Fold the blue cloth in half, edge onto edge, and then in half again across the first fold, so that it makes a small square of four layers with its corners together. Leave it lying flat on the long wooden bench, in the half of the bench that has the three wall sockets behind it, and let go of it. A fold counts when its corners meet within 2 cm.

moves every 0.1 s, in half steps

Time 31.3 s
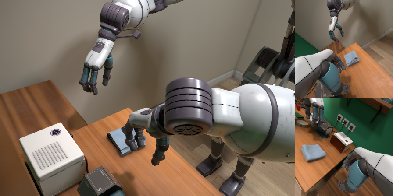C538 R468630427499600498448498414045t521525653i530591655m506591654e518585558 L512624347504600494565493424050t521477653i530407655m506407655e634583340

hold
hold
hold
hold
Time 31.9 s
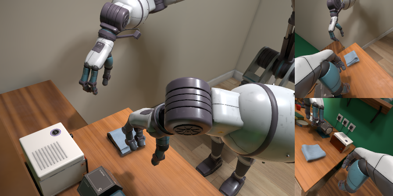C538 R468630427499600498448498414045t521525653i530591655m506591654e518585558 L512624347504600494565493424050t521477653i530407655m506407655e634583340

done
